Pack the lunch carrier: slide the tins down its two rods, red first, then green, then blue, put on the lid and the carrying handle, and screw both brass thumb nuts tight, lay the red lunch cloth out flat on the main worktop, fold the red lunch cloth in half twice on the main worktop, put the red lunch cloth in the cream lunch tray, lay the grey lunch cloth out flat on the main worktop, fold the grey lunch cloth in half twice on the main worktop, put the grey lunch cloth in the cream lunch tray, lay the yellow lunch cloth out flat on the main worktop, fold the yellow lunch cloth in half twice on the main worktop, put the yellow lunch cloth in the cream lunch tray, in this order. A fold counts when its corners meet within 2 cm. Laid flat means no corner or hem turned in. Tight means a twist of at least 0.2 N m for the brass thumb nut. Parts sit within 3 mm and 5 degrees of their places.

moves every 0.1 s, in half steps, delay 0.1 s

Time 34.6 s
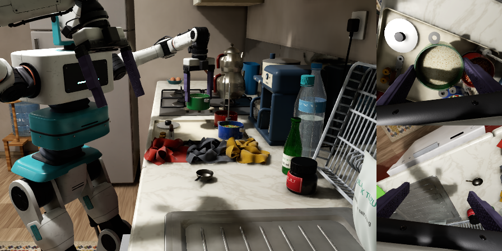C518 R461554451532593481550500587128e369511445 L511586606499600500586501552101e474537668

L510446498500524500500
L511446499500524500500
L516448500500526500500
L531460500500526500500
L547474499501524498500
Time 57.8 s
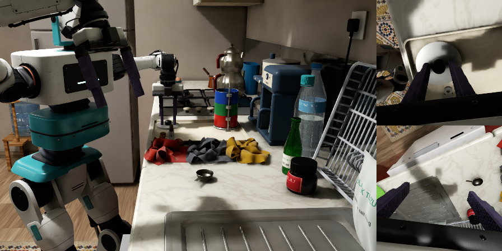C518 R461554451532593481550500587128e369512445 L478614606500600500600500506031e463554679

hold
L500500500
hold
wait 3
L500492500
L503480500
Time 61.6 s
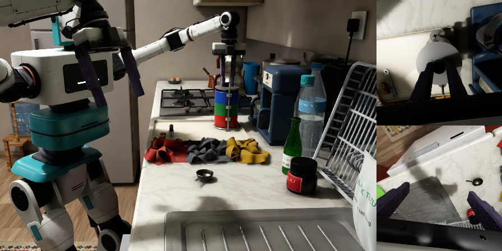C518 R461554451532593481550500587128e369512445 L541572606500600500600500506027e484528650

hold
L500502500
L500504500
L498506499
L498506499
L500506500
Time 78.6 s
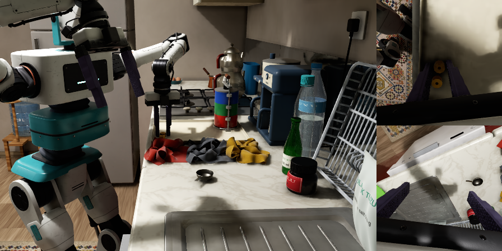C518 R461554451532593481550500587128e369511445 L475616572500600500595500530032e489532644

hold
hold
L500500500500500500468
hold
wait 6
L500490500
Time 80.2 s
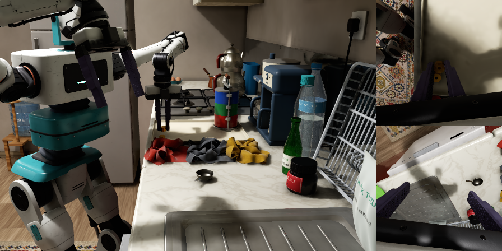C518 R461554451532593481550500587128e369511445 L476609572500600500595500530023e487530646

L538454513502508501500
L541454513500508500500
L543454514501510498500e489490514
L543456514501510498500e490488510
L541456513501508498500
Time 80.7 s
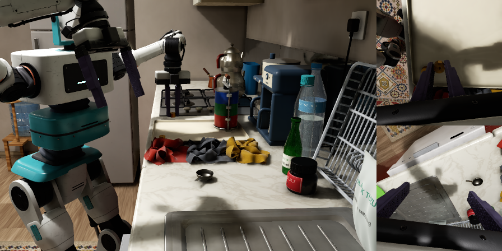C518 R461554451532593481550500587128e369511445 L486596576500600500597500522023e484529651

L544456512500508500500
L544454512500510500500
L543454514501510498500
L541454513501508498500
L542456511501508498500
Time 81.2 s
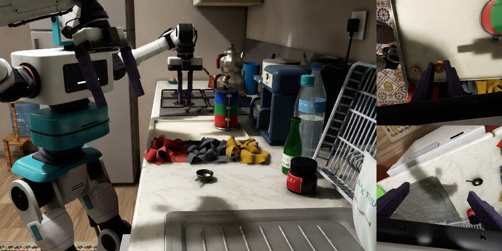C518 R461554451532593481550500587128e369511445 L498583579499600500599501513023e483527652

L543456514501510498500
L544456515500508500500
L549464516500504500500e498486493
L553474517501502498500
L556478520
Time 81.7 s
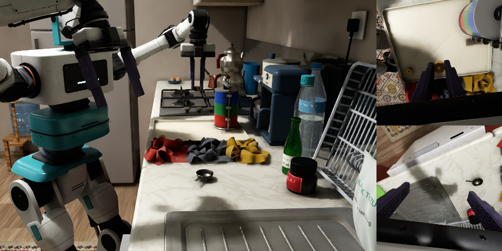C518 R461554451532593481550500587128e369511445 L510571583499600500600501506023e483524650

L558482521
L556482520
L557480518
L557480518
L559484517
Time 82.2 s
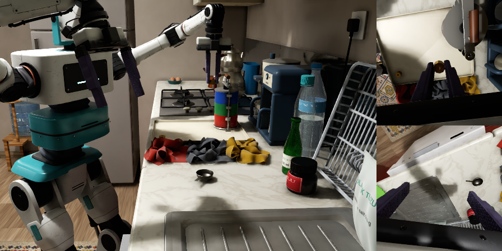C518 R461554451532593481550500587128e369511445 L525566589499600500600501506023e484523646

L560494512
L555502506e510492469
L543504501
L527500501
L513500500
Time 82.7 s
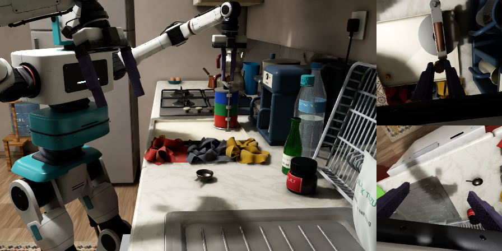C518 R461554451532593481550500587128e369511445 L540564591499600500600501506023e487522638

hold
L500500500
hold
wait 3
L500502500
L498504499
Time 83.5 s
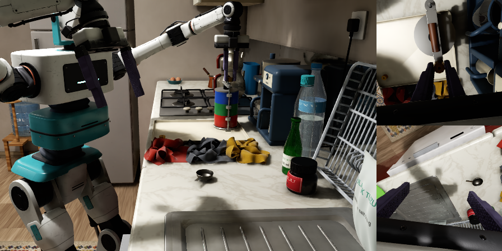C518 R461554451532593481550500587128e369511445 L542564591500600500600500506023e487522637

hold
L500502500
L500504500
hold
L500502500
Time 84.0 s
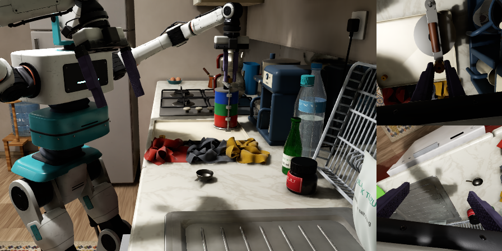C518 R461554451532593481550500587128e369511445 L542565591500600500600500506023e487522637

L500502500
L500504500
L500504500
hold
L500502500
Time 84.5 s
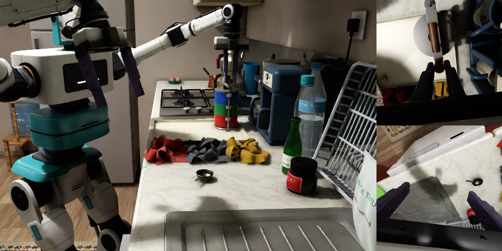C518 R461554451532593481550500587128e369511445 L542566591500600500600500506023e488522637

L500504500
L500504500
L500502500
L500502500
L500502500
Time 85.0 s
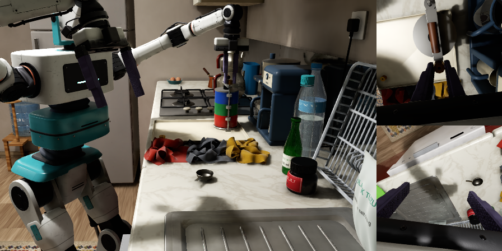C518 R461554451532593481550500587128e369511445 L542567591500600500600500506023e488523638

L500504500
hold
L500502500
L500502500
L500502500
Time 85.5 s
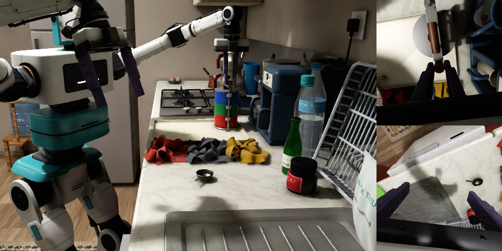C518 R461554451532593481550500587128e369511445 L542568591500600500600500506023e488523638

hold
hold
hold
L500502500
hold
L500504500
hold
hold
L500506500
hold
L500500500
hold
hold
hold
hold
hold
L500500500500500500505
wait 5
L500500500500504500500
L500500500500514500500
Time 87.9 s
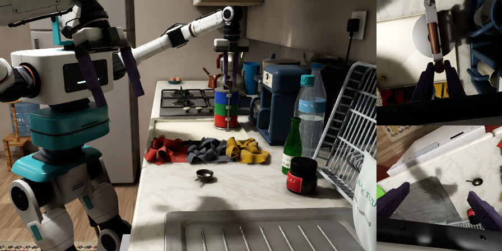C518 R461554451532593481550500587128e369511445 L542568591500600500600500506023e488523638

L500500500500524500500
L500500500500530500500
L500500500500532500500
L500500500499530502500
L500500500499530502500
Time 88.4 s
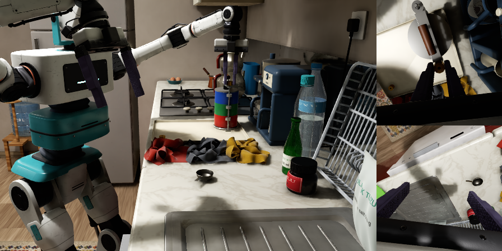C518 R461554451532593481550500587128e369511445 L542568591500600500599500484023e488524638

L500500500500530500500
L500500500500530500500
L500500500500530500500
L500500500500530500500
L500500500500530500500
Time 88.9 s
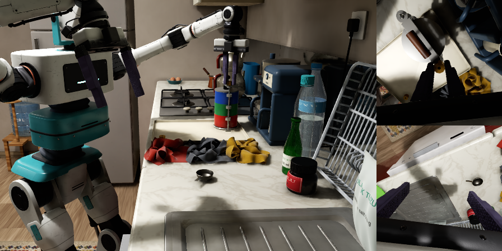C518 R461554451532593481550500587128e369511445 L542568591500600500590500457023e488525638

L500500500500530500500
L500500500500530500500
L500500500500530500500
L500500500500530500500
L500500500500530500500
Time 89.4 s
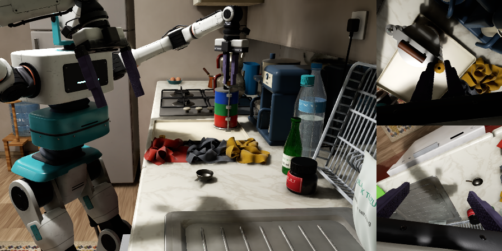C518 R461554451532593481550500587128e369511445 L542568591500600500574500433023e489526638

L500500500500530500500
L500500500500528500500
L500500500500516500500
hold
hold
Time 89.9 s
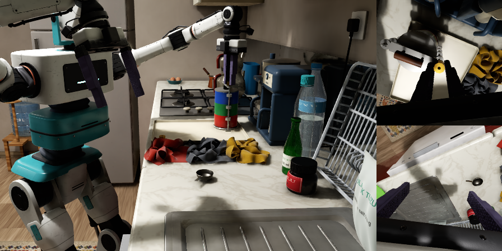C518 R461554451532593481550500587128e369511445 L541568591500600500555500417023e489527638

L500500500500508500500
L500500500500536500500
L500500500500562500500
L500500500500574500500
L500500500500576500500
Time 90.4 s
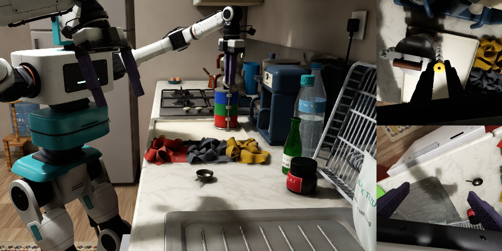C518 R461554451532593481550500587128e369511445 L541568591500600500532500405023e489527638

L500500500500576500500
L500500500500570500500
L500500500500542500500
hold
hold
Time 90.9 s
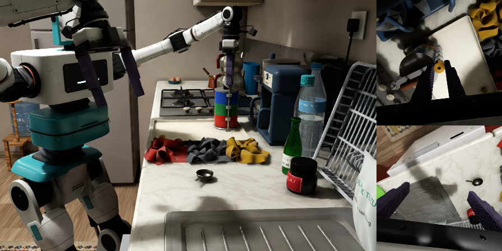C518 R461554451532593481550500587128e369511445 L541568592500600500472500404023e490529638

L500500500500500500513
hold
hold
hold
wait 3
L500500500500488500500
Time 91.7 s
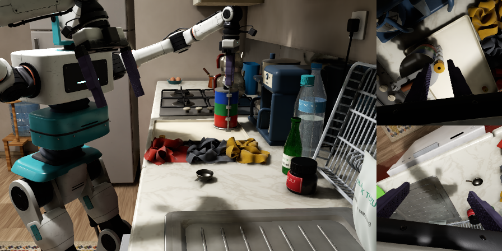C518 R461554451532593481550500587128e369511445 L541568592500600500471500404036e490529638

L500500500500446500500
L500500500500404500500
L500500500500384500500
L500500500500382500500
L500500500500382500500
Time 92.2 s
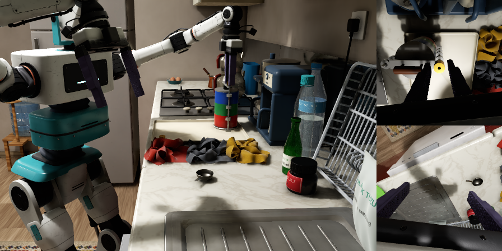C518 R461554451532593481550500587128e369511445 L542568592500600500532500405036e490529638

L500500500500382500500
L500500500500382500500
L502500501500382500500
L502500501500382500500
L500500500500382500500
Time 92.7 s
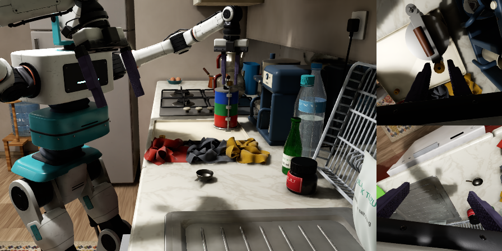C518 R461554451532593481550500587128e369511445 L542568592500600500599500487036e491530638

L498500499499382502500
L498500499499382502500
L500500500500382500500
L500500500500392500500
L500500500500436500500
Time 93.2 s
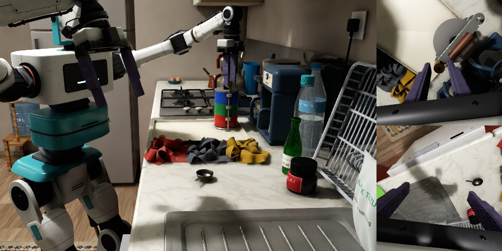C518 R461554451532593481550500587128e369511445 L542568592500600500554500584036e491531638

hold
L501500498500498500500
hold
hold
L500500500500500500496
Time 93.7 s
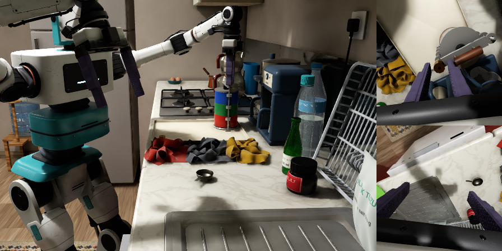C518 R461554451532593481550500587128e369511445 L542568591500600500528500596036e491531638

hold
hold
hold
L500500500500500500496
hold
L500500500500500500496
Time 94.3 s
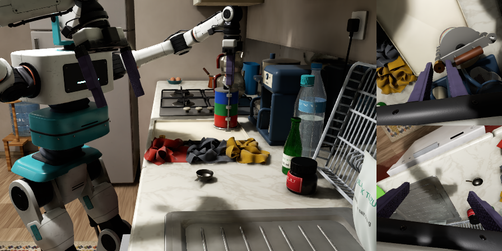C518 R461554451532593481550500587128e369511445 L542568591500600500528500596028e491531638

hold
L500500500500500500496
hold
L500500500500500500496
hold
L500500500500500500505
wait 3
L500500500500508500500
L498500499500538500500
L498500499500566500500
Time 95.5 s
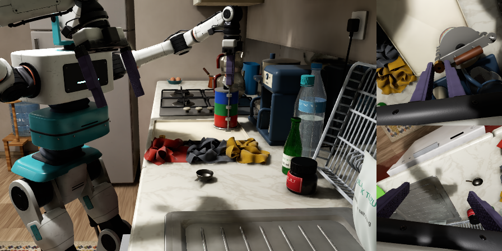C518 R461554451532593481550500587128e369511445 L542568591500600500531500595023e491531638

L498500499500576500500
L500500500500578500500
L500500500500578500500
L500500500500578500500
L500500500500578500500
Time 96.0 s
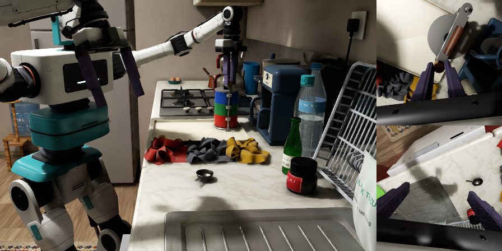C518 R461554451532593481550500587128e369511445 L542568591500600500584500554023e491532637

L500500500500578500500
L500500500500578500500
L499500502500580500500
L499500502500580500500
L499500502500578500500
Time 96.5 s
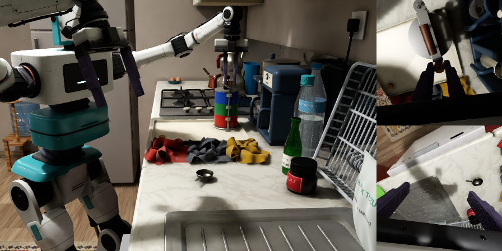C518 R461554451532593481550500587128e369511445 L542568591500600500598500482023e492534637

L500500500500578500500
L500500500500578500500
L500500500500578500500
L499500502500578500500
L499500502500578500500
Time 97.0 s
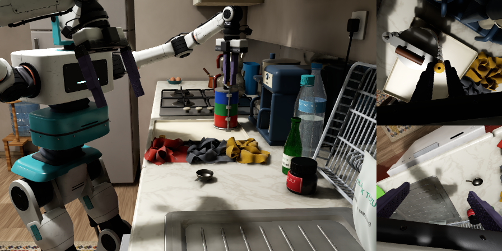C518 R461554451532593481550500587128e369511445 L541568591500600500560500420023e492534637

L500500500500578500500
L500500500500578500500
L500500500500580500500
L502500501500572500500
L500500500500542500500
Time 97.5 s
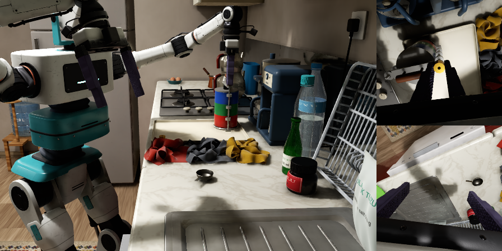C518 R461554451532593481550500587128e369511445 L541568592500600500490500401023e492534637

hold
hold
L500500500500500500513
hold
hold
hold
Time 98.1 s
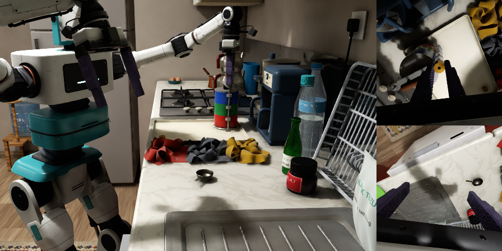C518 R461554451532593481550500587128e369511445 L541568592500600500471500404023e492534637

hold
hold
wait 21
L500500500500516500500e495488503
L500500500500532500500e492482507
L500500500500538500500e492482507
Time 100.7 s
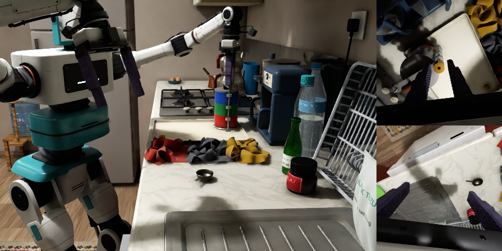C518 R461554451532593481550500587128e369511445 L541568592500600500463500407036e492533637

L500500500500536500500e492482504
L500500500500534500500
L498500499500530500500e505512497
L498500499500516500500e510526498
L500502500500504500500
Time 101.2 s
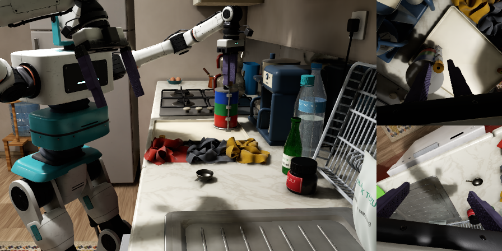C518 R460554451532593481550500587128e369511445 L541568591500600500437500423036e491531638

hold
L500500500
L500500500500500500496
hold
hold
hold
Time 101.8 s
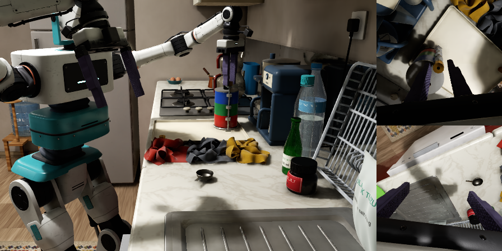C518 R461554451532593481550500587128e369511445 L541568591500600500436500423032e492533638

L500500500500500500496
hold
L500500500500500500496
hold
L500500500500500500496
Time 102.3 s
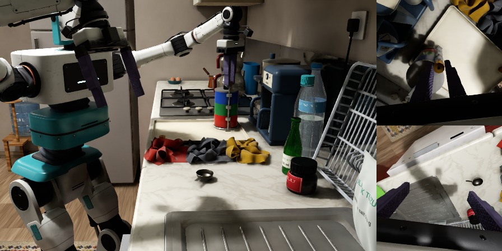C518 R461554451532593481550500587128e369511445 L541568592500600500436500423023e492533638

hold
L500500500500500500496
hold
L500500500500500500496
hold
hold
hold
hold
L498500499
hold
hold
L500500500
hold
hold
hold
hold
L498500499
hold
hold
L500500500
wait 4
L500500500500500500514
hold
hold
hold
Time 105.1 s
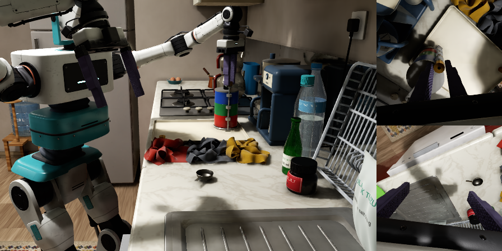C518 R461554451532593481550500587128e369511445 L541568592500600500436500423036e492533638

hold
hold
L500500500500474500500
L500500500500430500500
L502500501500400500500
L502500501500390500500
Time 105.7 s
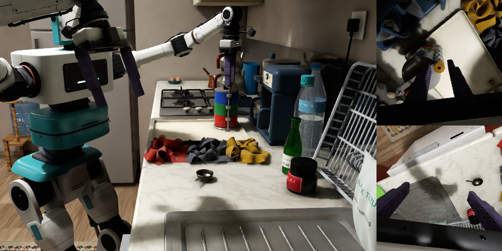C518 R461554451532593481550500587128e369511445 L541568592500600500466500406037e492533637

L500500500500390500500
L500500500500390500500
L501500498500388500500
L500500500500388500500
L500500500500390500500
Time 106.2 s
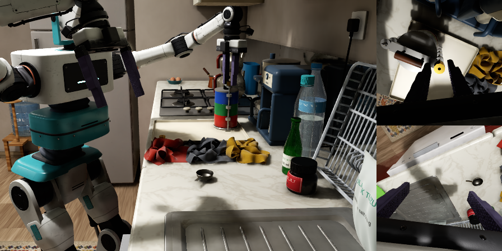C518 R461554451532593481550500587128e369511445 L542568591500600500565500424037e492534637

L500500500500390500500
L500500500500388500500
L500500500500388500500
L500500500500414500500
L500500500499460502500
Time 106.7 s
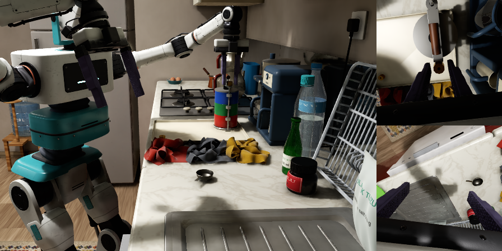C518 R461554451532593481550500587128e369511445 L542568592500600500599500517037e492534637

hold
hold
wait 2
L500500500500500500496
hold
hold
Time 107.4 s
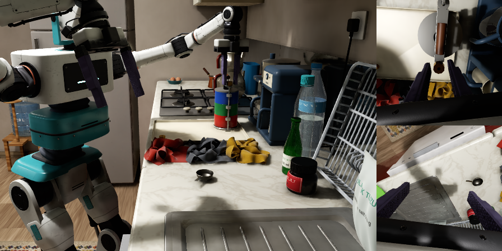C518 R461554451532593481550500587128e369511445 L542568592500600499596501527037e492534637

hold
L500500500500500500496
hold
L500500500500500500496
hold
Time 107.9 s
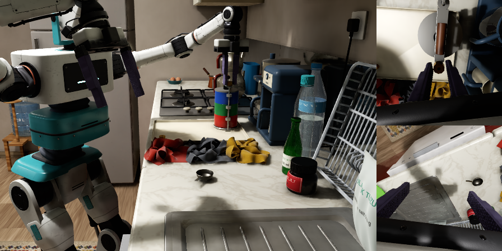C518 R461554451532593481550500587128e369511445 L542568592500600499596501526025e492534637

L500500500500500500496
hold
L500500500500500500496
hold
L500500500500500500496
hold
hold
L500500500500500500505
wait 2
L500500500500518500500
L500500500500548500500
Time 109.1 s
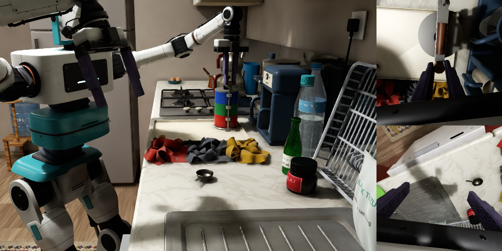C518 R461554451532593481550500587128e369511445 L542568591500600499597501525022e492534637

L500500500501568498500
L500500500501576498500
L500500500500576500500
L500500500500576500500
L500500500500576500500
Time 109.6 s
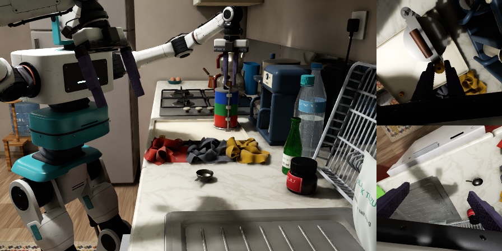C518 R461554451532593481550500587128e369511445 L542568591499600500592500461022e492534637

L500500500500576500500
L500500500500576500500
L500500500500576500500
L500500500500576500500
L500500500500576500500
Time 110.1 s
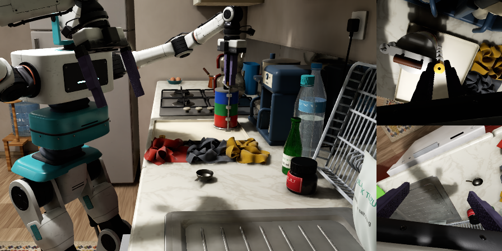C518 R461554451532593481550500587128e369511445 L542568591499600500543500410022e492534637

L500500500500576500500
L500500500500576500500
L500500500500576500500
L500500500500576500500
L500500500500570500500
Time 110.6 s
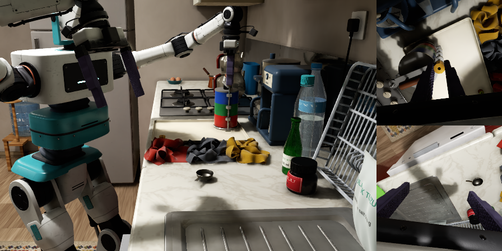C518 R461554451532593481550500587128e369511445 L542568591500600500472500404022e492534637

L500500500500544500500
hold
hold
hold
L500500500500500500514
hold
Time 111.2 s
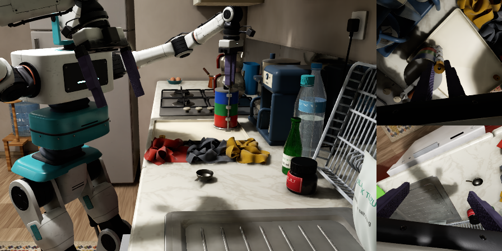C518 R461554451532593481550500587128e369511445 L542568591500600500448500415022e492534637

hold
hold
hold
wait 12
L500500500500516500500e495486503
L498500499500528500500
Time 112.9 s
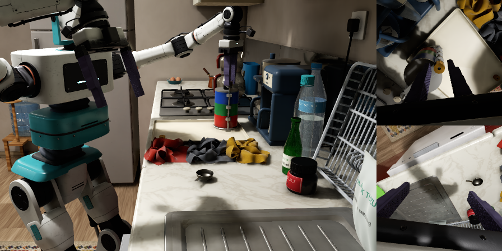C518 R461554451532593481550500587128e369511445 L542568591500600501446500416036e492534637

L498500499500520500500
L498502499500508500500
L500500500
hold
hold
L500500500500500500496
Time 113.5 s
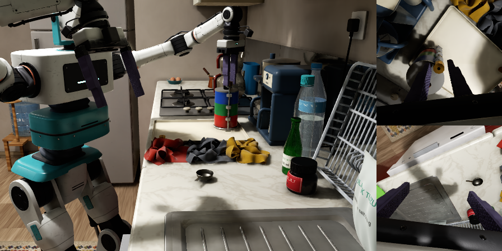C518 R461554451532593481550500587128e369511445 L541568591500600501436500423036e491532637

hold
hold
hold
L500500500500500500496
hold
L500500500500500500496
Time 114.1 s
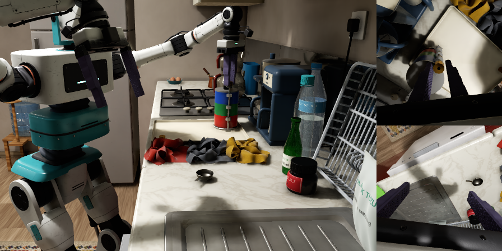C518 R461554451532593481550500587128e369511445 L541568591500600501436500423028e491532637

hold
L498500499500500500496
hold
L498500499500500500496
hold
L500500500500500500505
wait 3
L498500499
L497500497
hold
hold
